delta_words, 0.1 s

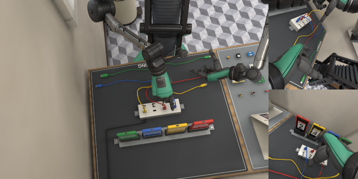R 64 881 302, 23 97 1, 7 -1 -100, 71, tips 15 -12 123, 15 105 124, 6 44 74, -10 40 66, -21 39 60. L 211 911 466, -50 19 84, 71 -47 53, 71, tips 15 12 123, 15 -105 124, 6 -43 74, -10 -40 66, -21 -39 59. Base. Camera 1021, -9 93 35, 100 10 0

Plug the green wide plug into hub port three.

R left 13 down 4 away 6 ccw 2 tipright 1 open 1t500500501i500500500m500500500r500500500l500500500 L right 0 open 1t500500500i500500500m500500500r500500500l500500500
